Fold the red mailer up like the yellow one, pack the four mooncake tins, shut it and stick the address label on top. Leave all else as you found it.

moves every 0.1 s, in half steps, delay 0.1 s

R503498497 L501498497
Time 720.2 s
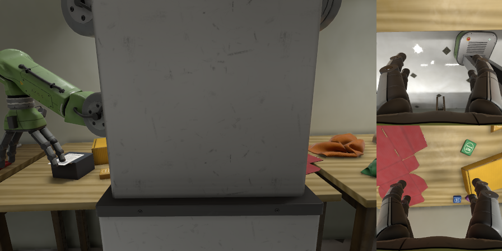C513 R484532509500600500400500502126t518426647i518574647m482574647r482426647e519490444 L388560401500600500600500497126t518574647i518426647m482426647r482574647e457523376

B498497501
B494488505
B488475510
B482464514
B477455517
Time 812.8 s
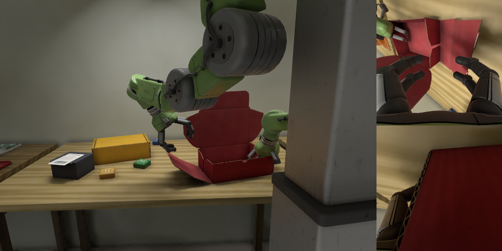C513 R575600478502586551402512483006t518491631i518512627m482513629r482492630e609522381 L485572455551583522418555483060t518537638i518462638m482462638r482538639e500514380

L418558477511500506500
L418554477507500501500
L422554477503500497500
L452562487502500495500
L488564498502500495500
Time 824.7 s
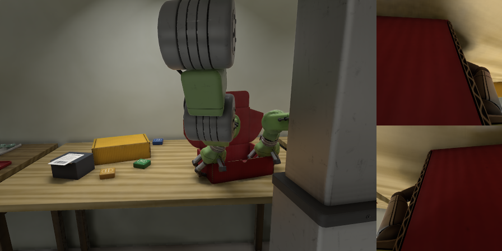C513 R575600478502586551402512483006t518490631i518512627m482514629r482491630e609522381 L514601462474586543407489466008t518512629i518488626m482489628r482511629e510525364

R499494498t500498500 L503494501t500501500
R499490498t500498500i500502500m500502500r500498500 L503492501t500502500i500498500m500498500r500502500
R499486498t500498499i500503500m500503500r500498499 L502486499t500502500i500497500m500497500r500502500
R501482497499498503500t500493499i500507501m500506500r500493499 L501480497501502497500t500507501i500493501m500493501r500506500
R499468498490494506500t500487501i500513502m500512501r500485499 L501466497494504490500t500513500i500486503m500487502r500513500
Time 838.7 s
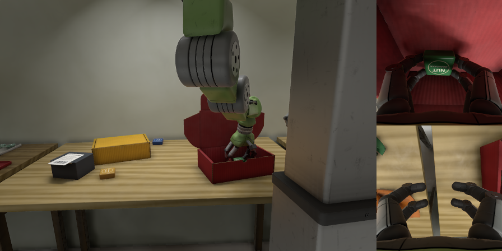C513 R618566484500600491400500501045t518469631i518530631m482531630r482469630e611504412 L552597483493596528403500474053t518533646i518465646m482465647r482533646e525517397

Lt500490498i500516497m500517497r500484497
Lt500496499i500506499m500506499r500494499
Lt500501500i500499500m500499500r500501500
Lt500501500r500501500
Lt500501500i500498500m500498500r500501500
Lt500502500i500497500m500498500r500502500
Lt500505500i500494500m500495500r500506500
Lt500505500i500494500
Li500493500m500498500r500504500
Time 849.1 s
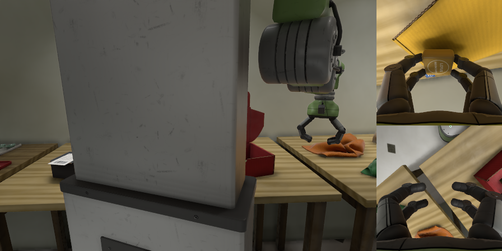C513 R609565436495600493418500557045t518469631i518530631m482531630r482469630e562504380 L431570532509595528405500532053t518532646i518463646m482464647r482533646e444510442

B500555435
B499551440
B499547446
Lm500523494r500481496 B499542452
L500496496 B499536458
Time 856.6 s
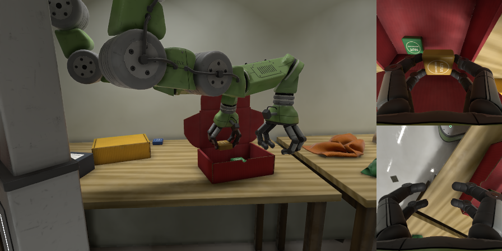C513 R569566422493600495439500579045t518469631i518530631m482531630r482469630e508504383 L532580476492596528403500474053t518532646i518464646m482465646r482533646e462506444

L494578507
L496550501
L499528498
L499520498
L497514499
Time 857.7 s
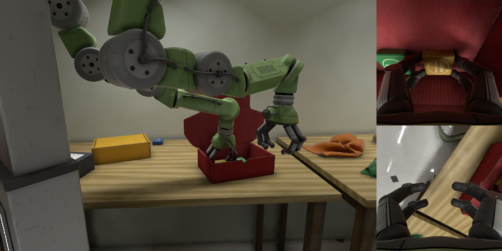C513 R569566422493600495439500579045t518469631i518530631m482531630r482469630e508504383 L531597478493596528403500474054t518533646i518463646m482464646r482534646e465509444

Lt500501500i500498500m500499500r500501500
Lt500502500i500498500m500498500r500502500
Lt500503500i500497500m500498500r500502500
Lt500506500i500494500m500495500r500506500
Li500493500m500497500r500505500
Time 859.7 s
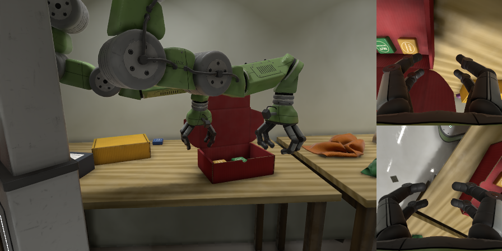C513 R568566422493600495439500579045t518469631i518530631m482531630r482469630e508504383 L502571464495597523404501472066t518541646i518458647m482459646r482541646e429509436

L391500485494494500500
L392500509494492500500
L396502537492490501500
L408502560491486499500
L420502575493484499500
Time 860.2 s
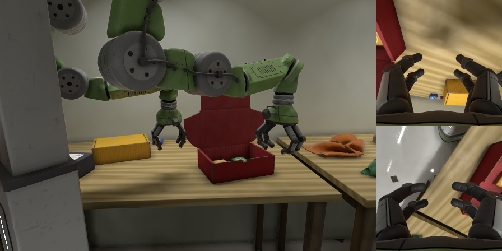C513 R568566422493600495439500579045t518469631i518530631m482531630r482469630e508504383 L472571471495599515407501463066t518541646i518458647m482459646r482541646e406509431

L436502588494484500500
L458502601496484500500
L474500607497482499500
L479500610497482499500
L474500607497484499500
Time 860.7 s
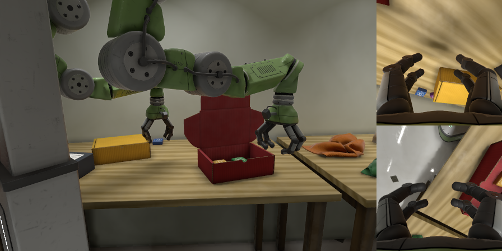C513 R569566422493600495439500579045t518469631i518530631m482531630r482469630e508504383 L464571496495599510413500450066t518541646i518458647m482459646r482541646e412510435

L465500607497484499500
L455500604499484498500
L447502599502484499500
L443502596502484499500
L443502596500484500500
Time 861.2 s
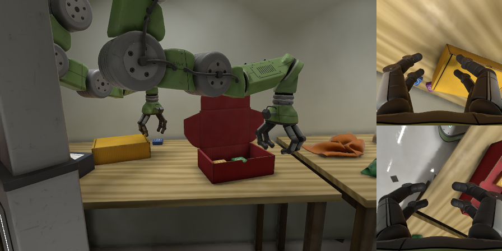C513 R568566422493600495439500579045t518469631i518530631m482531630r482469630e508504383 L452572523495600506422500438066t518541646i518458647m482459646r482541646e419510451

L442502596500484500500
L442502596502484499500
L443502596502484499500
L443500596500484500500
L442500596502484499500
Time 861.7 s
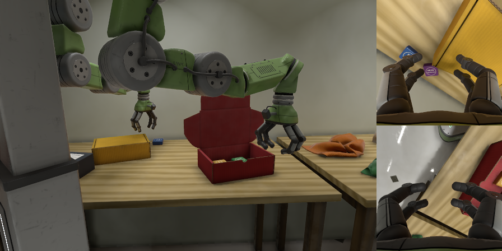C513 R568566422493600495439500579045t518469631i518530631m482531630r482469630e508504383 L437572549495600504432499427066t518541646i518458647m482459646r482541646e420507472

L441504595502484499500
L450524580500486500500
L466556556502490499500
L480560532
L491532510503498501500
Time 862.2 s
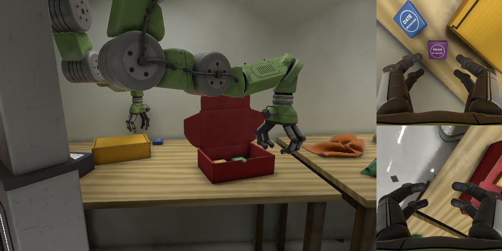C513 R568566422493600494439500579045t518469631i518530631m482531630r482469630e508504383 L426582568495600503440499420066t518541646i518458647m482459646r482541646e418504491

hold
hold
hold
hold
hold
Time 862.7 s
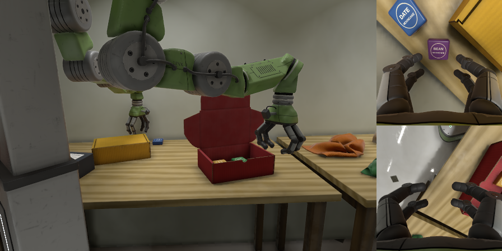C513 R568566422493600494439500579045t518469631i518530631m482531630r482469630e508504383 L426583568495600504440500420066t518541646i518458647m482459646r482541646e418504491

L497500499
L497500499
hold
hold
L503522497t500503500i500498499m500497500r500503500
L505548496t500504500i500497499m500496500r500504500
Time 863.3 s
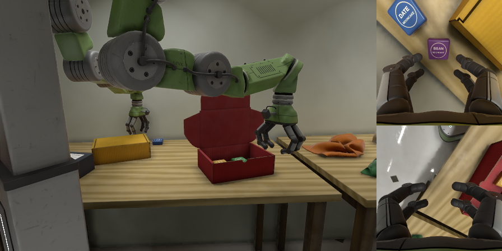C513 R568566422493600494439500579045t518469631i518530631m482531630r482469630e508504383 L425584568495600504440500420066t518541646i518458647m482459646r482541646e418504491

L505554496i500497500
L506546498503500501500
L503536497
L501526497
L499514496
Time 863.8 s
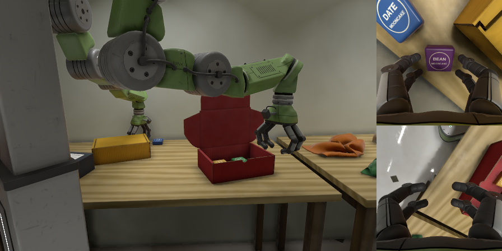C513 R568566422493600494439500579045t518469631i518530631m482531630r482469630e508504383 L427597568494600504440500420073t518544646i518455647m482456646r482544646e419507494

hold
hold
hold
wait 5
Lt500494500i500506500m500506500r500494500
Lt500488500i500511500m500511500r500488500
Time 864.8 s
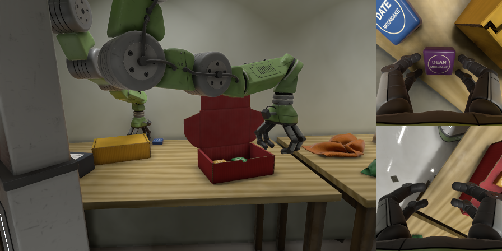C513 R568566422493600494439500579045t518469631i518530631m482531630r482469630e508504383 L427598568494600504440500420068t518542646i518458647m482458647r482542646e419507494

Lt500488500i500512500m500512500r500488500
Lt500499500i500502500m500502500r500498500
Lt500496499i500507499m500507499r500494499
Lt500491498i500515497m500515497r500486497
Lt500485497i500521495m500521495r500479495
L499496498r500480496
Li500519496m500519496
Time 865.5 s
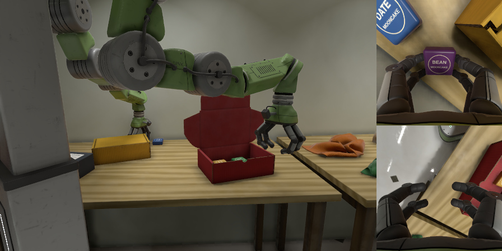C513 R568566422493600494439500579045t518469631i518530631m482531630r482469630e508504383 L427599568494600504440500420053t518534646i518465646m482466646r482534646e419507494

hold
L500472496
L500426496
L500394496
L504386488500502500500
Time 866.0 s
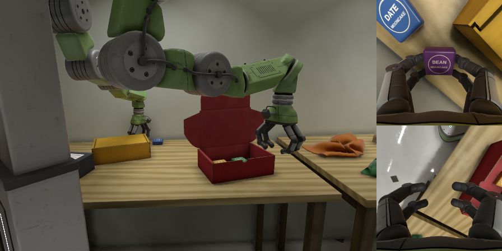C513 R568566422493600494439500579045t518469631i518530631m482531630r482469630e508504383 L427588568494600505440500420053t518534646i518465646m482466646r482534646e419505490

L512404465500504500500
L525434434498508501500
L535464409498512501500
L539486398498512501500
L542496395497512499500
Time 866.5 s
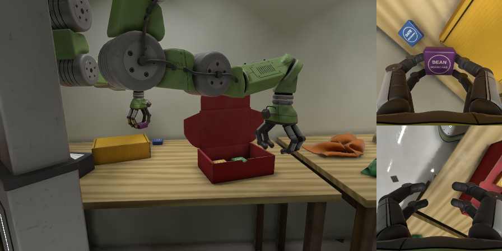C513 R568566422493600494439500579045t518469631i518530631m482531630r482469630e508504383 L434570550495600506434501425053t518534646i518465646m482466646r482534646e419505471

L545500396497514499500e500518418
L553500401498514501500
L565500410498514501500e502514439
L572500415497514499500
L575502418497514499500
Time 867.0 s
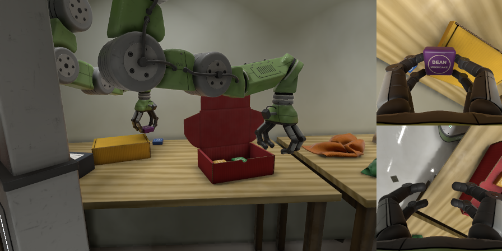C513 R568566422493600494439500579045t518469631i518530631m482531630r482469630e508505383 L450570524495600506425501434053t518534646i518465646m482466646r482534646e419509451

L577500418497514499500
L573500413497514499500
L563500408499514498500
L549500401499512498500
L533500394498512501500
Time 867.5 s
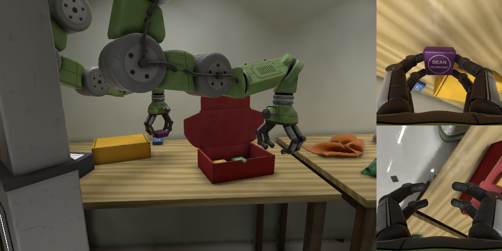C513 R568566422493600494439500579045t518469631i518530631m482531630r482469630e508505383 L466570504496600507418501443053t518534646i518465646m482466646r482534646e417508440

L517500390498512501500
L502502387497510499500
L495500386497510499500
L507500392497510499500
L530502402497512499500
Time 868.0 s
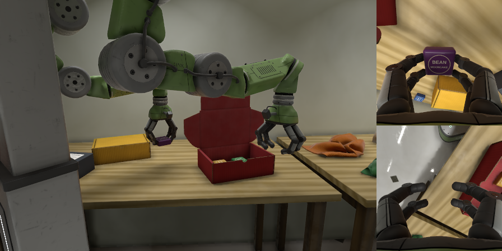C513 R568566422493600494439500579045t518469631i518530631m482531630r482469630e508505383 L470570474496600507412500452053t518534646i518465646m482466646r482534646e405508430

L561502422498512501500
L590500449498512501500
L606498469497512499500
L611498482499512498500
L610498491499510498500
